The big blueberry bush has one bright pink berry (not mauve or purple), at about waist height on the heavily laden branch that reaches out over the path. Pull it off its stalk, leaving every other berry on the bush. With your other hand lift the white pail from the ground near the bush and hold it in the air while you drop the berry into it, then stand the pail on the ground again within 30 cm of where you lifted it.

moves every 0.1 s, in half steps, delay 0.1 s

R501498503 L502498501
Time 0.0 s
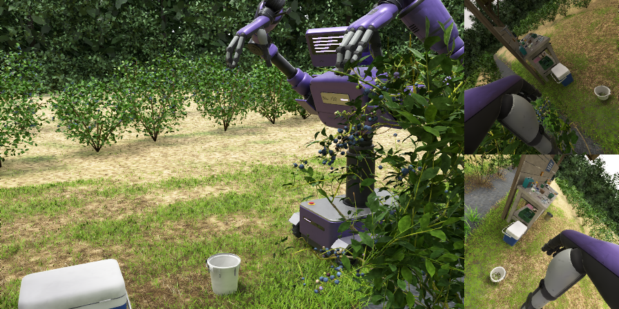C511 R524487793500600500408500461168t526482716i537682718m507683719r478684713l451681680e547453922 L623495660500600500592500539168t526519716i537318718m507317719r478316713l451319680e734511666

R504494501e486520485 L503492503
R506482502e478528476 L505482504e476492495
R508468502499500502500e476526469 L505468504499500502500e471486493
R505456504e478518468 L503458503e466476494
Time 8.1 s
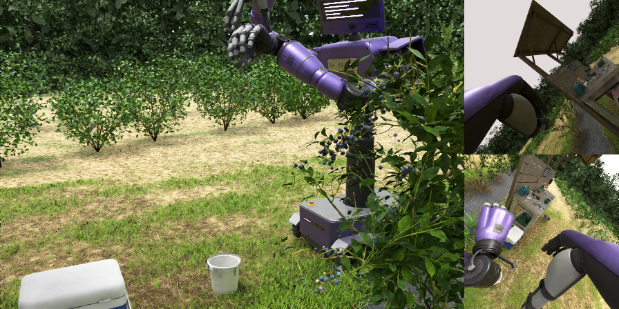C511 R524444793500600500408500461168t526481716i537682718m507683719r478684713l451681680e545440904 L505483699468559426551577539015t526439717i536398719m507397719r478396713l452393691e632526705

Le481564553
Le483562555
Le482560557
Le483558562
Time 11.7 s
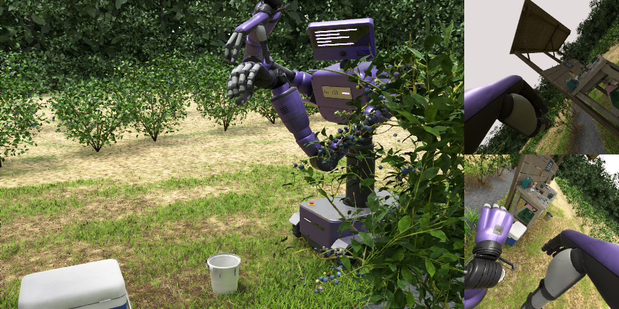C511 R523484792500600500408500461168t526481716i537682718m507683719r478684713l451681680e536476904 L504523699468558425550577539015t526439717i536398719m507397719r478396713l452393691e613605761

R502538501e487546496 L502538501e491548510
R502538501e487546496 L502538501e491550510
R504538501e485548495 L502538501e490550512
R504540501e485548495 L502540501e490550512
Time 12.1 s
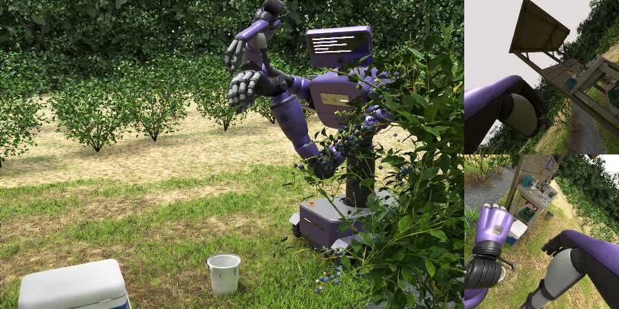C511 R523492792500600500408500461168t526481716i537682718m507683719r478684713l451681680e533483904 L504532699468558425550577539015t526439717i536398719m507397719r478396713l452393691e611615764

R502538501e485548495 L502538501e490550512
R504538501e485548495 L504536501e490552512
R504540501e484548497 L504538501e490552512
R504540501e484548497 L501540503e491554514
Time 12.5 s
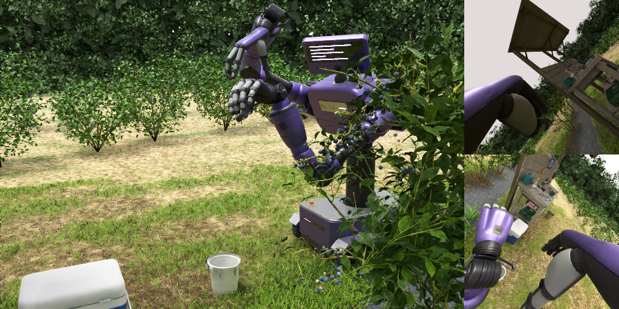C511 R523500792500600500408500461168t526481716i537682718m507683719r478684713l451681680e531491905 L504540699468558425550577539015t526439717i536398719m507397719r478396713l452393691e608625767

R502538501e484546497 L501536503e491550516
R503532503e487544496 L504530501e489546515
R505528504e487542496 L504526501e486544517
R506524502e489540495 L504524501e485542516
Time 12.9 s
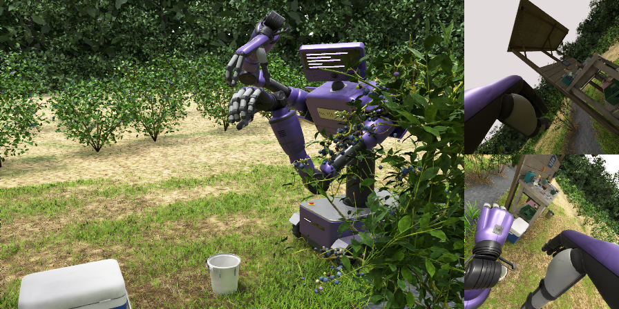C511 R523510792500600500408500461168t526481716i537682718m507683719r478684713l451681680e529498905 L505549699468558425550577538015t526439717i536398719m507397719r478396713l452393691e605635770

R506518502e491534495 L504514501e486534517
R506504502500500500500 L504502501497498501500e495520517
R507494504 L505492504e502510515
hold
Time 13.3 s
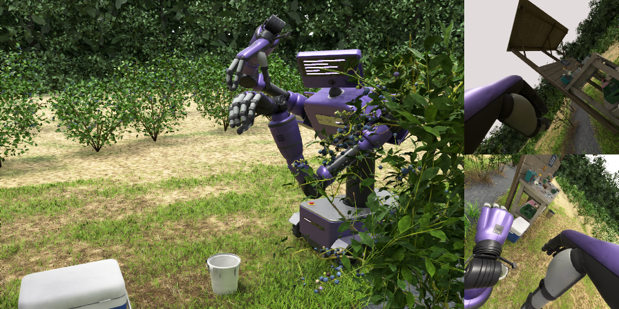C511 R524514792500600500408500462168t526481716i537682718m507683719r478684713l451681680e528502905 L505553699468558425550578538015t526439717i536398719m507397719r478396713l452393691e601641774

L500504500500500500500
L498506499
hold
hold
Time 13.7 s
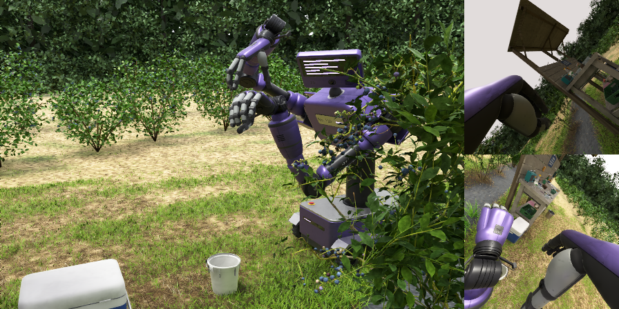C511 R524514793500600500408500462168t526481716i537682718m507683719r478684713l451681680e528502905 L505553699468557425550578538015t526439717i536398719m507397719r478396713l452393691e601641776

Ri501500500r500494501
Ri503500500m502500500r499460498l502478509
Ri504500500m503500500r502402464l508426505
Rm503500500r504401421l512394464
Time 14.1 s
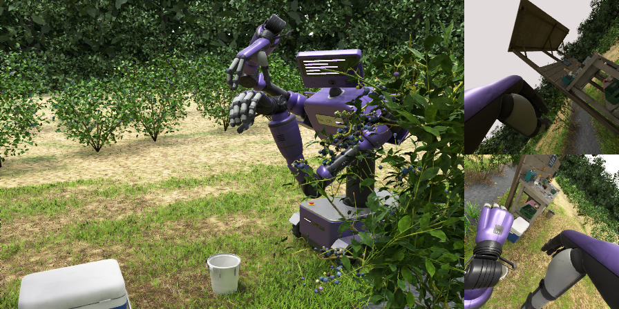C511 R524514793500600500408500461168t526482716i538682718m508683719r478668714l452674683e528502905 L505552699468557424550578538015t526439717i536398719m507397719r478396713l452393691e601641776

Rm502500500r504446416l509422420
Rr502487452l503472431
Rl500501467
Rr501500496l501500494
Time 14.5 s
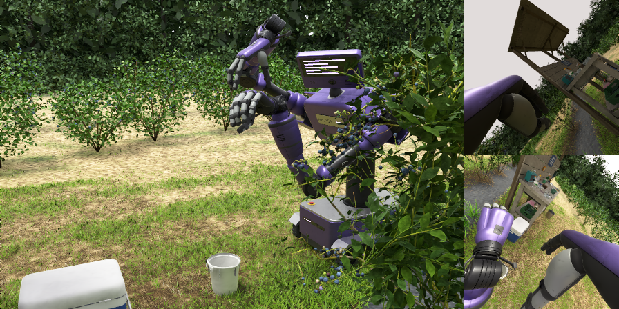C511 R524513793500600500408500462168t526481716i541682718m511683719r482571628l463565625e529502905 L505552699468557424550578538015t526439717i536398719m507397719r478396713l452393691e601641776

R501504498497498501500t500505502i500491501m500494500r500501493l501500494 L505498497
R495518494495492503500t500512502i500485501m500488500e480516523 L511498491499496504500e516514461
R487536490492486504500t500512501i501487500m500488500e473518546 L519498481495492509500e525520432
R479556487491484503500t500511500i501489500m500488500r500500499e463536551 L525498472493488510500e533524422
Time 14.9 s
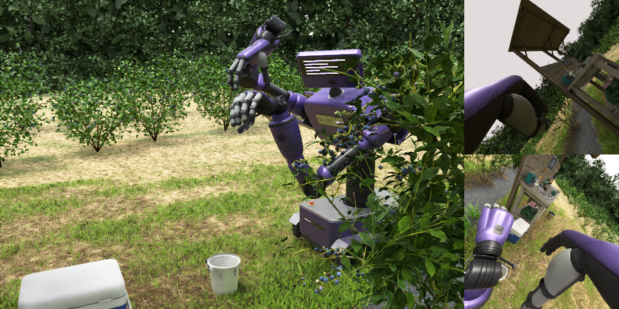C511 R524515792499600499409498459162t526486717i541672720m511676719r482570617l463568605e527502907 L506552698468557424548579538015t526439717i536398719m507397719r478396713l452393691e602641773

R478572485489482503500t500506500i500488500m500488500e451566543 L531498468495486511500e534520416
R479588481489482501500i500488500m500488500e445588535 L537494463494484513500e539514401
R481598480489482501500t500505498i500489500m500488500e447598530 L544494459491482514500e545508390
R483602480491484501500t500510500i500488500m500488500e452598527 L552496455491480514500e548500387
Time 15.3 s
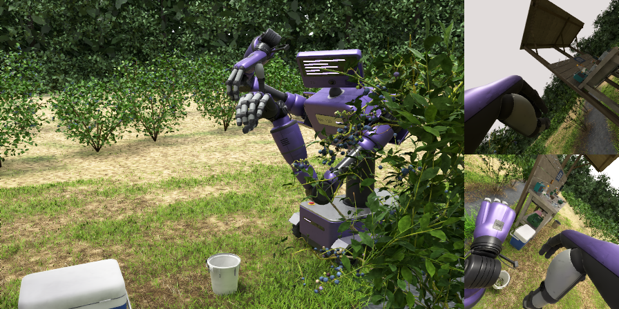C511 R519530788496600493415493448134t527497718i541655719m511660719r483570616l463568605e520510917 L512551691471549418536585538015t526439717i536398719m507397719r478396713l452393691e609645755

R483602480491486501500t500512500i500488500m500488500e459596523 L555494452493478515500e547492389
R487602481494488500500t500512500i500488500m500488500e465592518 L559490451493478515500e541490410
R487604481496490501500t500511500i500488500m500488500e470590516 L561492452493478515500e533500447
R489606482496490501500t500511500i500488500m500488500e474590515 L563492453493476515500e527508473
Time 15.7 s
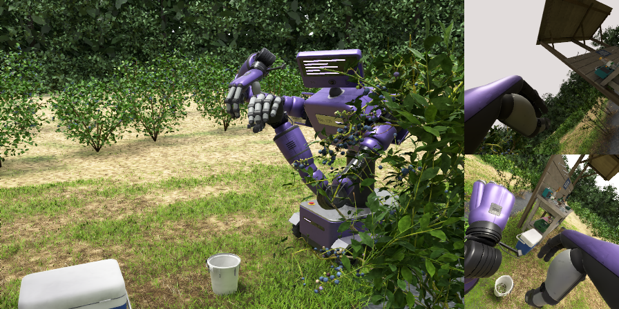C511 R515552783495599487422488439105t527511718i542640719m511644719r483570616l463568605e512527922 L524549681479539411519592536015t526439717i536398719m507397719r478396713l452393691e618644732

R488604484496492499500t500511500i500489500m500488500e479588514 L567490454493476515500e525508481
R491602482496492499500t500511500i500495500m500489500e482586511 L568490456494476513500e523508480
R491604482497492501500t500511500i500497500m500495500e485586508 L568490456492474512500
R490606484497494501500t500511500m500497500e487584507 L568490456491474514500
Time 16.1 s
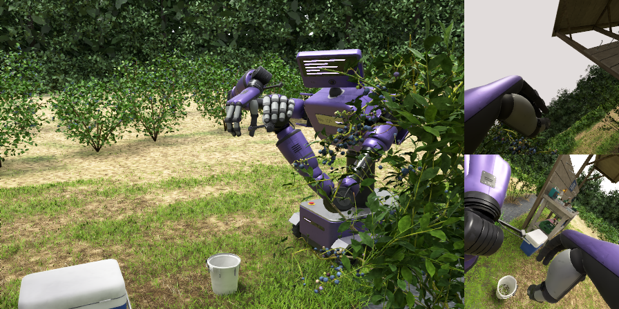C511 R512574779496599485426487434076t527525718i541626719m511628719r483570616l463568605e508542925 L539547671489532406502595532015t526439717i536398719m507397719r478396713l452393691e624646726

R490604484497494501500t499500500e491580510 L567488458491474514500
R490602484497494501500t500506499i500495499m500495499r500500497l501500498e493578508 L569488461491474514500
R490602484497494501500t500505500i500500499m501500500r500501500l501500500e496576505 L568486463493474515500
R490604484497496501500i500501500r500500501e499578504 L566490462493474515500
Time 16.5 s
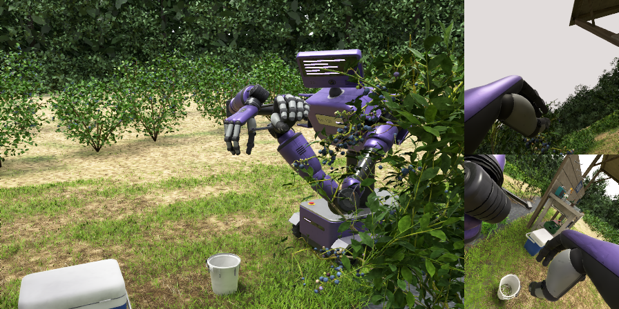C511 R510597775495599484430485430065t526533718i541624719m511624719r483570615l463568604e506556927 L554544662502525403486596525015t526439717i536398719m507397719r478396713l452393691e629646721

R490606484497496501500t500505499i500499500m500499499r500501500l501500500e501576504 L564488463493474515500
R490602484497496501500t500501500i500501501m500501500r500500501l501500500e501574503 L565486466493474515500
R488604486497496501500l500500501e504574499 L562486469493474515500
R488606486499496504500l500500501e506574500 L560488468493474515500
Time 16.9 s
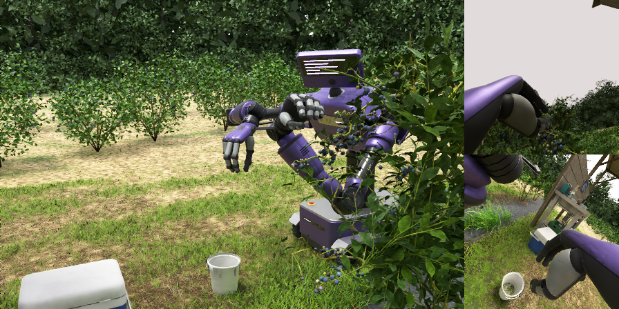C511 R507619772495599484433485427057t527540717i541623719m511624718r483571615l463568604e506569927 L568541654516521404471594515015t526439717i536398719m507397719r478396713l452393691e631644716

R490602486e509572499 L557484472491474514500
R490602486497498503500r500500499l500500499e509570497 L554484473491476514500
R488604486497496503500e512570495 L551486476493476515500e483494507
R486604485e514570494 L549486477493476515500e474498523
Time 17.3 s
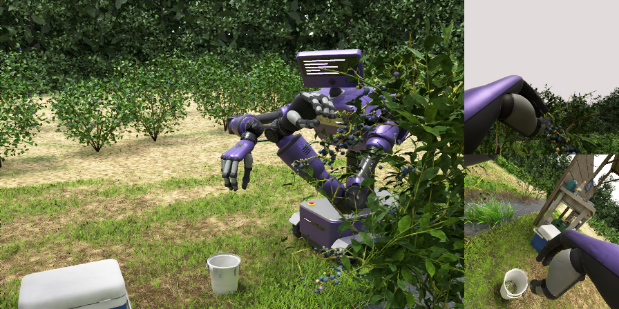C511 R505642768494599484436484425060t526539718i542625720m511625719r483570616l463568605e507581927 L581539648531517407458591503015t526439717i536398719m507397719r478396713l452393691e632641711

R486602485497498503500e517568493 L544484480491476514500e474490517
R485602487498498506500e518568491 L542486480491476516500e472488514
R485604489498498506500e519568491 L538488478491478516500e466488521
R483604488496498505500e521568492 L536488480491478514500e461486525
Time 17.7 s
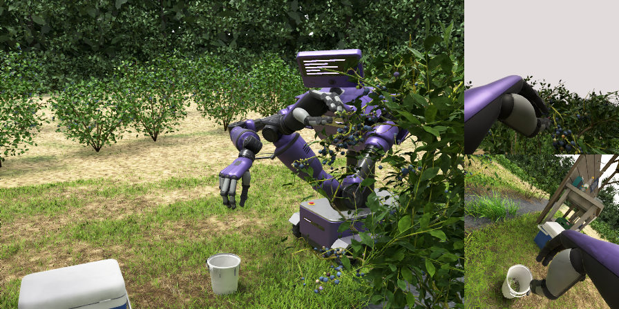C511 R502662765493599484438484423060t526539718i542625720m511625719r483570615l462568604e510592925 L591536644544516411450586491015t526439717i536398719m507397719r478396713l452393691e627639714

R483602488496498505500e522566490 L534488479491478514500e461482524
R482602490496498505500e525568487 L531490476491480514500e462480522
R482602490496498505500e527568487 L532494472492484512500e470480516
R483600493496498505500e529566486 L533496468493486508500e486482498
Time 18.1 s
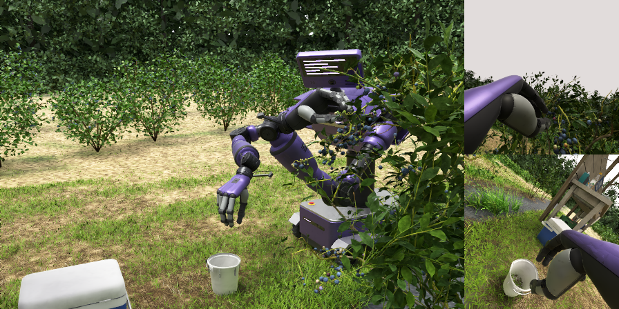C511 R498687762491598485441483421060t526539718i542625720m511625719r483570615l463568604e514604923 L600534639558516420442577474015t526439717i536398719m507397719r478396713l452393691e619634718

R485594495496500507500e529564486 L534500465496490507500e497486489
R489584496496500507500 L529502467496496505500e492496504
R492572498 L525500474e488504519
R492552500 L518500483500500500500e493506515
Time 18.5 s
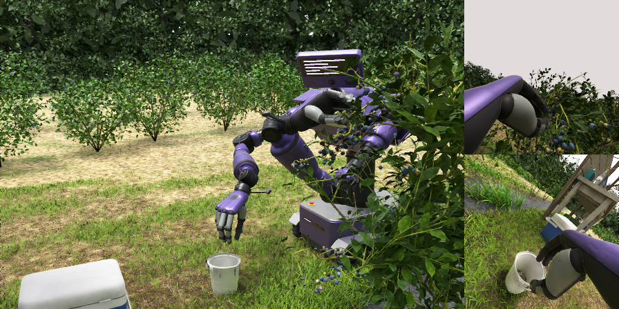C511 R495708761489598484443481420060t526539718i542625720m511625719r483570615l463568604e518614920 L607534632563515424441572465015t526439717i536398719m507397719r478396713l452393691e618631716

R496536501 L514502490e499502504
R500516500 L506502495e502502501
hold
R500494500
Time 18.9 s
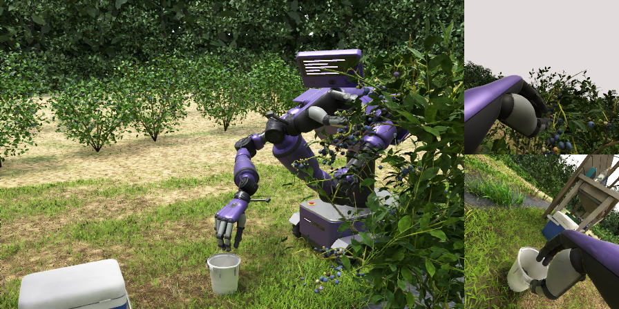C511 R494717761489598483443480421060t526539718i542625720m511625719r483570615l463568604e521619919 L609535629564516424441572465015t526439717i536398719m507397719r478396713l452393691e618632718

hold
L503498499
L512494495
L522490490
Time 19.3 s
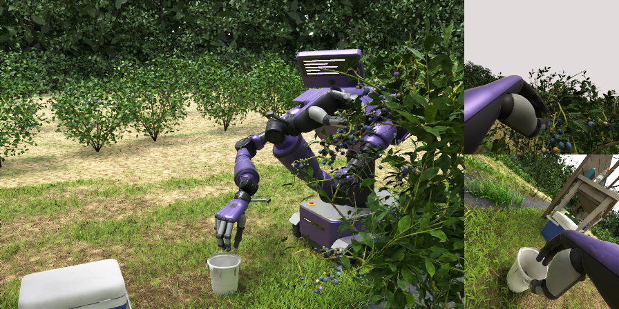C511 R494717761488598483443479421060t526539718i542625720m511625719r483570615l463568604e521619919 L609535629563515424441572465015t526439717i536398719m507397719r478396713l452393691e618632718

L528492486501502503500
L527494481
L525496481
L523500480
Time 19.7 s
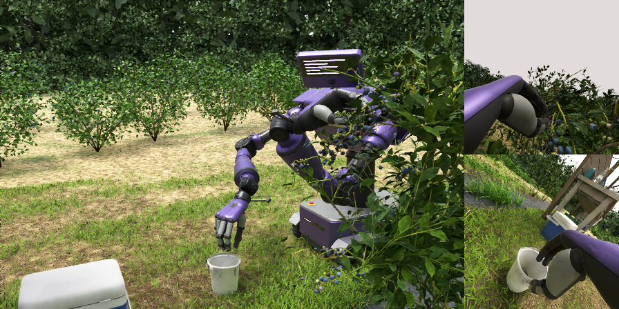C511 R494717761488598483443479421060t526539718i542625720m511625719r483570615l463568604e521619919 L614534625562517424439572466015t526439717i536398719m507397719r478396713l452393691e619633716

L518502483
L515502486
L511500491
L508500494
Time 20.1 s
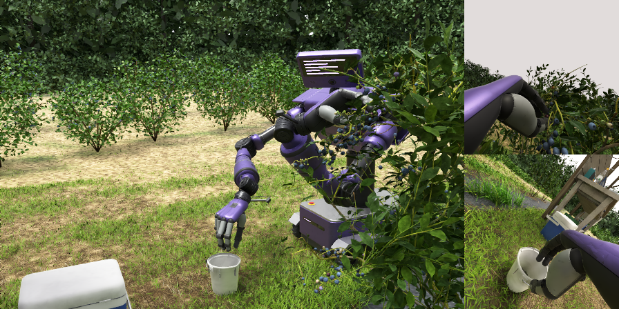C511 R494717761488598483443479421060t526539718i542625720m511625719r483570615l463568604e521619919 L617534621563516424440572466015t526439717i536398719m507397719r478396713l452393691e622633713

L505500497
hold
Lt500499500i500501500m500502500r500502500l500502500
Lt500496500i500504500m500505500r500505500l500506500
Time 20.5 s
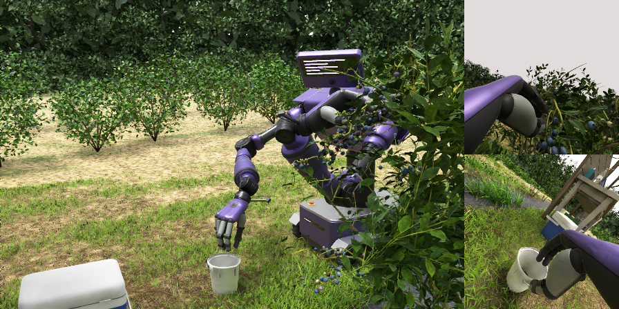C511 R493717761488598483443479421060t526539718i542625720m511625719r483570615l463568604e521619919 L618534620563516424440572466015t526439717i536398719m507397719r478396713l452393691e623633713

Li500505500m500505500r500505500
Lt500496500i500505500m500505500r500505500l500506500
Lt500497500i500505500m500505500r500505500l500506500
Lt500501500i501500500m500505500r500505500
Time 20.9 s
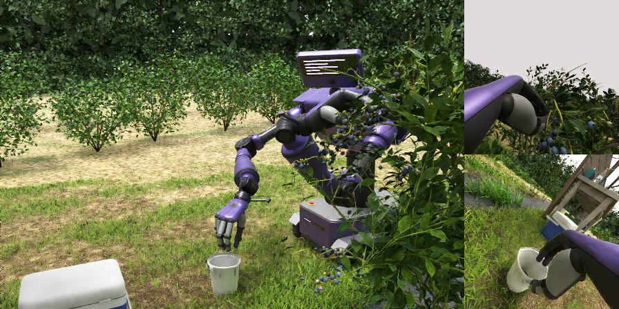C511 R493717761488598483443479421060t526539718i542625720m511625719r483570615l463568604e521619919 L618534620563516424440572466007t526435717i537402720m507402719r478401713l452399691e623633713

Lt500499500i500502500m500500499r500506500l501504500
Lt500496499i500503499m500499500
Lt501492498i499505498m500500499
Lt501491497i499506497
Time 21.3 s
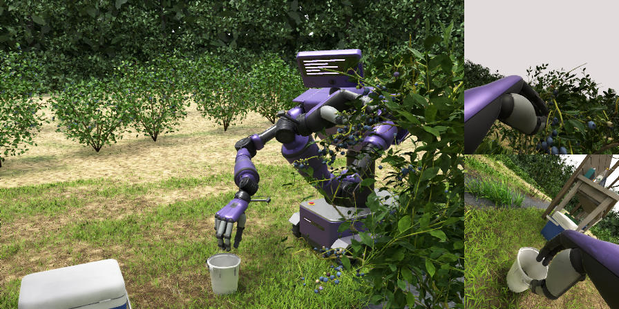C511 R493717761488598483443479421060t526539718i542625720m511625719r483570615l463568604e521619919 L618534620563516424440572466004t526435718i537404720m507405719r478409713l452406691e623633713

hold
Lt501493498i500507498m500501500r500501500l500501500
hold
hold
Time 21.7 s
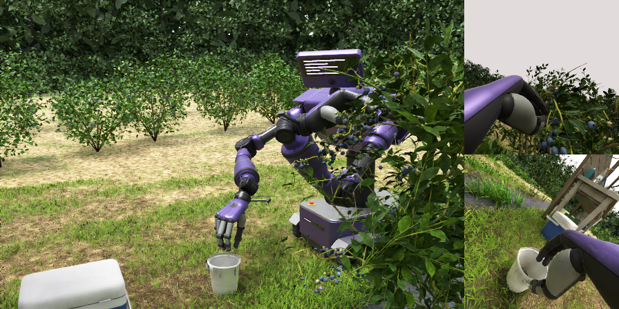C511 R493717761488598483443479421060t526539718i542625720m511625719r483570615l463568604e521619919 L618534620563516424440572466001t526432717i537403719m507406718r478410713l452406691e623633713

hold
hold
hold
L502496501
hold
